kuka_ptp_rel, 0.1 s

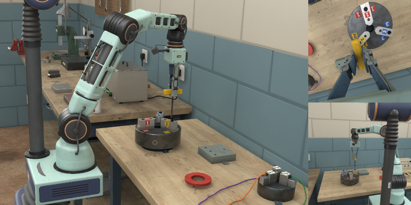R joints 8 23 44 79 -15 85 -141, 483 195 258, -1 0 -100, 7 100 0, 16. Torso joints 293. Base. Camera -259 -1382 690, 37 89 -27, 93 -38 3

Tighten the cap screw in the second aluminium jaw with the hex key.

PTP_REL {A1 0.28, A2 -0.20, A3 0.12, A4 0.28, A5 0.13, A6 -0.31, A7 -0.80}
GRIP(0.0)
